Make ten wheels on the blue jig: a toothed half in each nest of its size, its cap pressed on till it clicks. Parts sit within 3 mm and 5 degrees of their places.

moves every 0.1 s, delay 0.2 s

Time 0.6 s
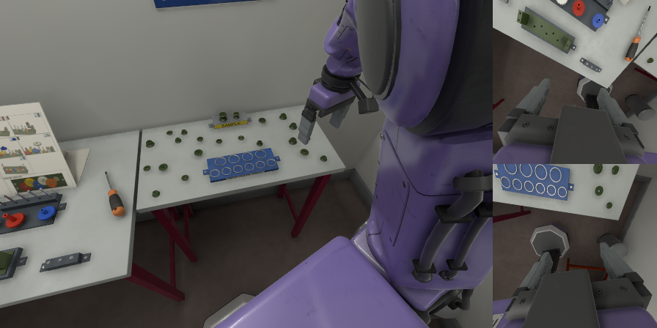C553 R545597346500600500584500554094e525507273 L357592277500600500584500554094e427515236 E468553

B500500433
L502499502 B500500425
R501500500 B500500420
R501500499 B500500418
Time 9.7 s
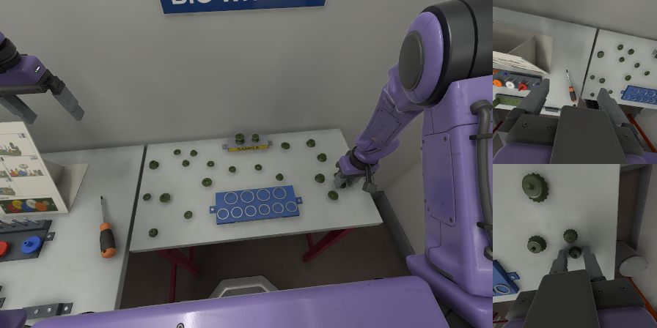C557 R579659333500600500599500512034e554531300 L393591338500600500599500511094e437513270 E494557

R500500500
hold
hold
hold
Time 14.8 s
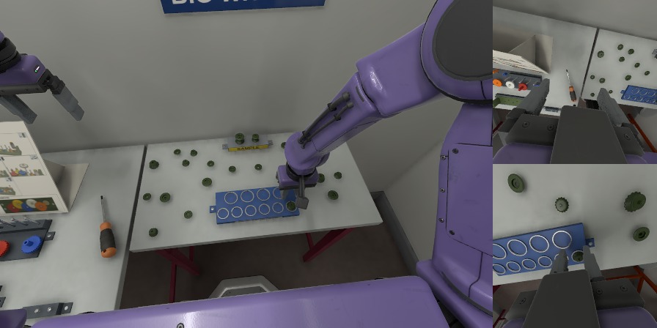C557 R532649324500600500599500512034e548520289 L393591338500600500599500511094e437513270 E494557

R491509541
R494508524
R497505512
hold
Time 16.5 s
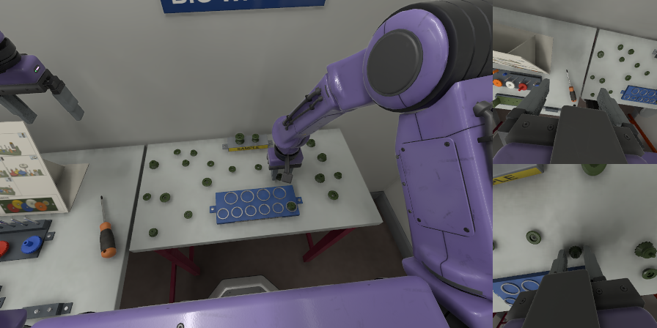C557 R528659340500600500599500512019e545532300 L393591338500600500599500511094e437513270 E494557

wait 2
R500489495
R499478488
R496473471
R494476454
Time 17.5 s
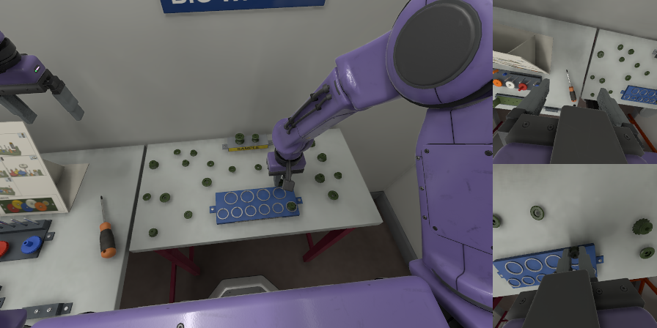C557 R526650323500600501599500511018e543521288 L393591338500600500599500511094e437513270 E494557

R497504472
hold
hold
hold
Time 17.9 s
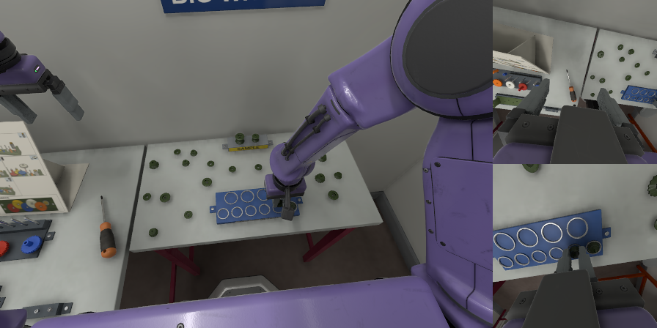C557 R525651311500600500599500511018e540518284 L393591338500600500599500511094e437513270 E494557

hold
R499507500
R499513500
R500514500
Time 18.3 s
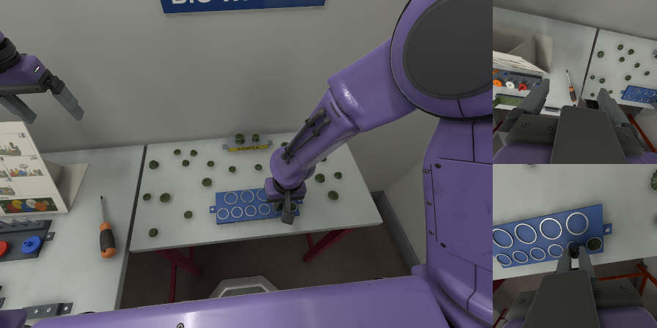C557 R525652311500600500599500512018e540519284 L393591338500600500599500511094e437513270 E494557

R500510501500500500510
hold
hold
hold
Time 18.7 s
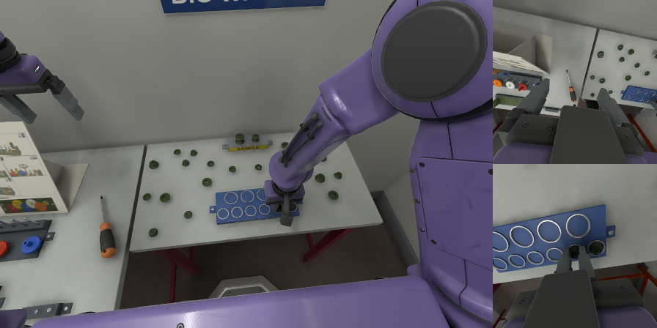C557 R525655311500600500599500512028e539521287 L393591338500600500599500511094e437513269 E494557

hold
hold
R502489501
R506478504
R519474513
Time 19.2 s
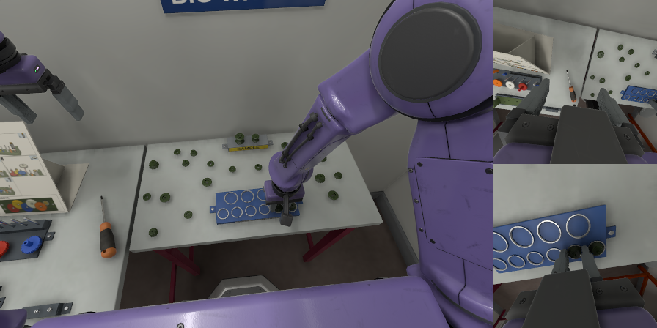C557 R525654311500600500599500512028e539521287 L393591338500600500599500511094e437513269 E494557

R533479523500500500512
R545489532
R551496537
R553500538
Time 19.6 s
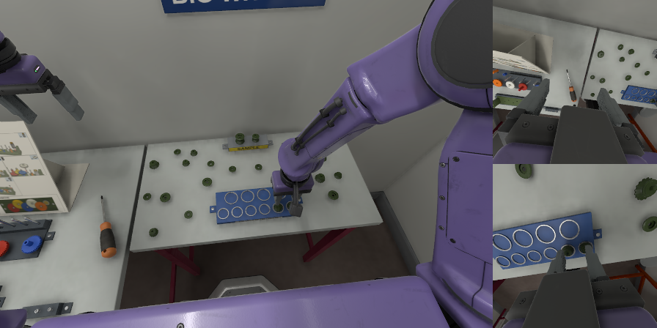C557 R535648319500600500599500512040e548517285 L393591338500600500599500511094e437513270 E494557

R553501538
R553503538
R551506536
R543510531
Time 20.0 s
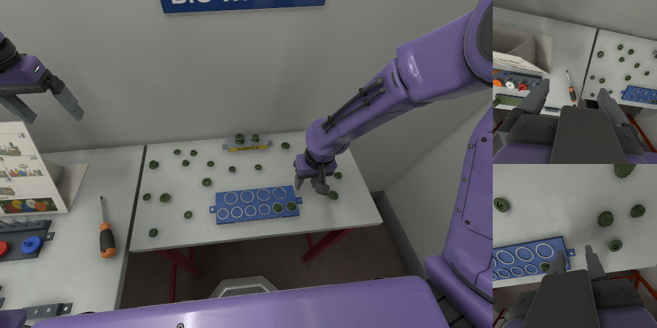C557 R551648331499600500599501512040e560519291 L393591338500600500599500511094e437513270 E494557

R533513524
R520511514
hold
hold
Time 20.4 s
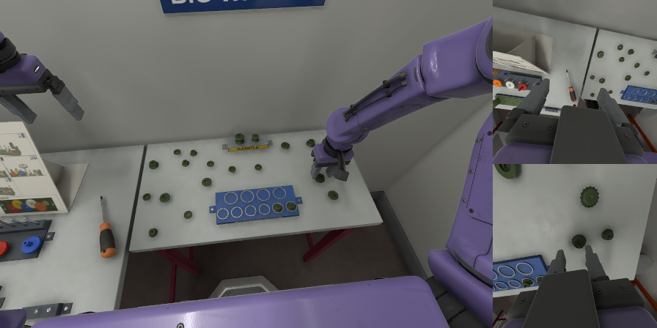C557 R561652338500600500599500512040e568524295 L393591337500600500599500511094e437513269 E494557

hold
hold
hold
R500509501
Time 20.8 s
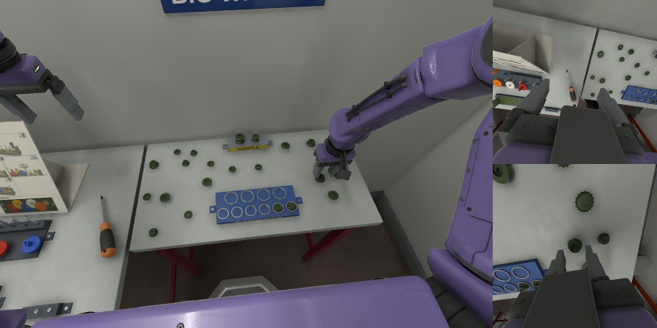C557 R562652338500600500599500512040e568525296 L393591338500600500599500511094e437513270 E494557

R499517501
R499520501
R500516501
R500509500
hold
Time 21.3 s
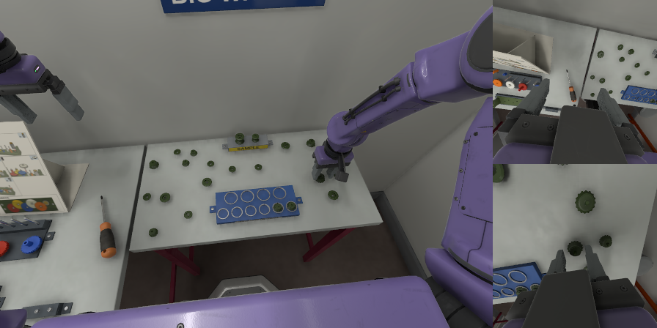C557 R562657339500600500599500511040e568528299 L393591338500600500599500511094e437513270 E494557

hold
R500500500500500500460
hold
hold
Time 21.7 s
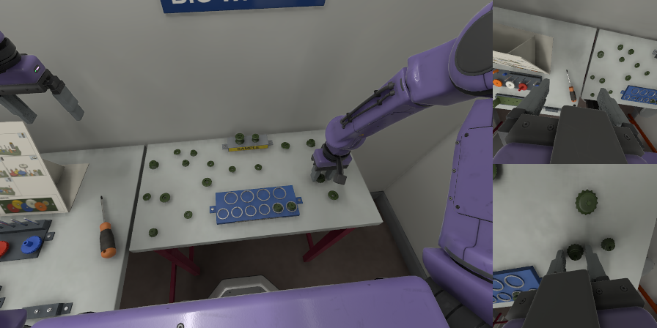C557 R562658339500600500599500511040e567529300 L393591338500600500599500511094e437513270 E494557

hold
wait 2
R496489498
R490479495
R474473489
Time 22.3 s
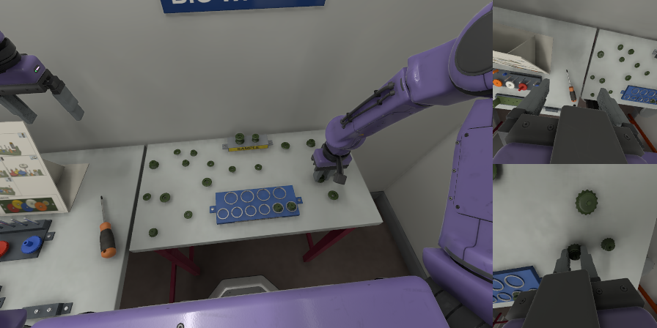C557 R562658339500600500599500511023e568529299 L393591338500600500599500511094e437513270 E494557

R460476482
R447485477
R442493475
R440499474
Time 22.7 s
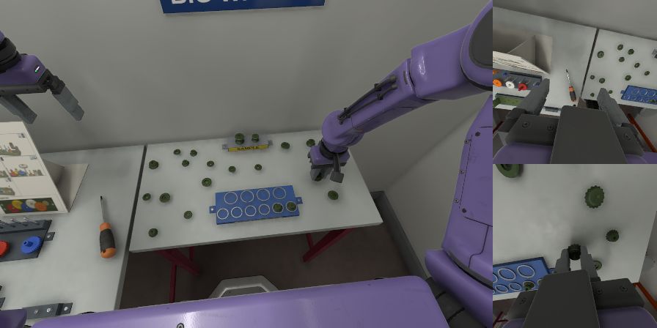C557 R553651335500600500599500511023e560522294 L393591338500600500599500511094e437513270 E494557

R442501474
R450503477
R460504482
R475504489
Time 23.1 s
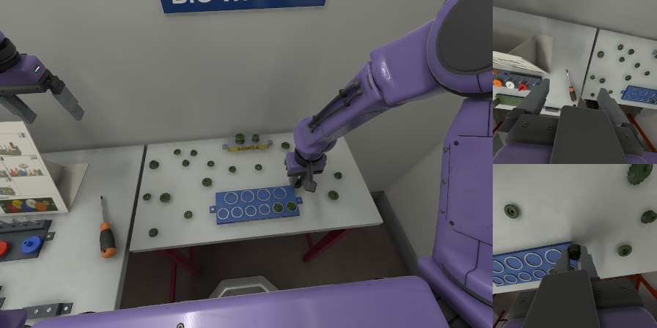C557 R535650327501600500599500511023e547521290 L393591338500600500599500511094e437513270 E494557

hold
hold
hold
hold
